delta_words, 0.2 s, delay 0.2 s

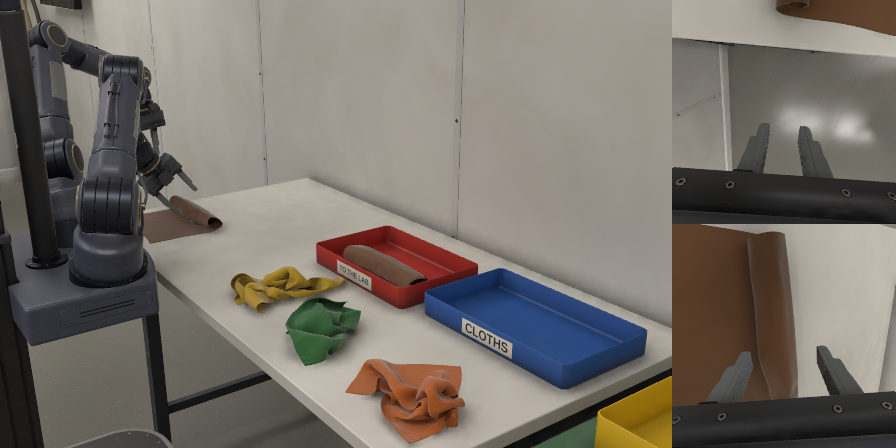R -429 634 2069, 52 79 34, 65 -62 44, 68. L -562 562 2297, 8 100 6, -83 10 -55, 30. Base. Camera 1504, -1 33 94, 100 2 0

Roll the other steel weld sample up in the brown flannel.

R right 4 down 1 away 2 tipnear 9 tipleft 14 L right 0 B500500500
